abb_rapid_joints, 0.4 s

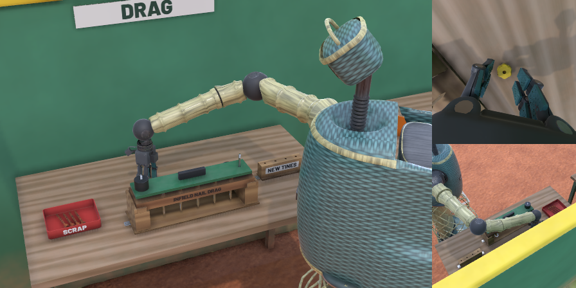R joints 86 44 76 79 -89 -73 -139, 866 -320 819, -1 0 -100, -10 -100 0, 50. Torso joints 673. Camera 27 1431 2116, 25 -82 -51, -96 -29 0
MoveAbsJ [86.5,43.7,76.0,78.5,-88.9,-73.5,-139.4], vmax, fine, tool0;
g_MoveTo 49.9;
Set_torso [673.3];

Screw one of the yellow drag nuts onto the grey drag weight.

MoveAbsJ [85.8,43.4,75.4,78.1,-89.1,-72.5,-139.5], vmax, fine, tool0;
